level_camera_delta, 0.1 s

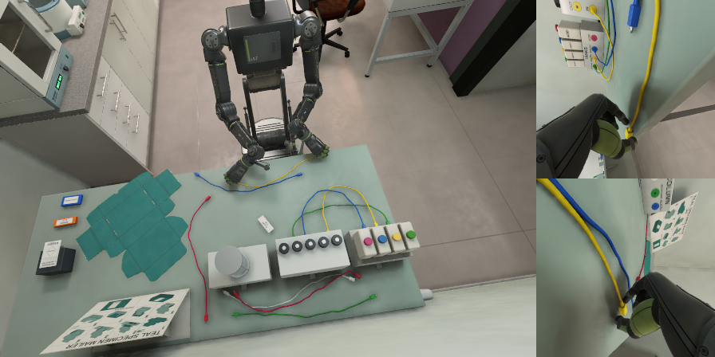R -284 1163 548, -65 72 23, -34 -1 -94, 13, tips 14 27 124, 15 67 125, 7 43 74, -10 41 66, -22 39 59. L 214 1163 683, 67 70 22, -31 0 95, 13, tips 16 -27 125, 15 -67 126, 6 -43 74, -10 -40 66, -22 -39 60. Base. Camera 1175, -7 91 42, 100 7 0

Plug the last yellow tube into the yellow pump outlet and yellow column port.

R500501500500500500489t502510498i501492498m500500497r500500497l501500497 L500500500500500500495t500494500i501506500m500500500r500500500l500500500 B500500500
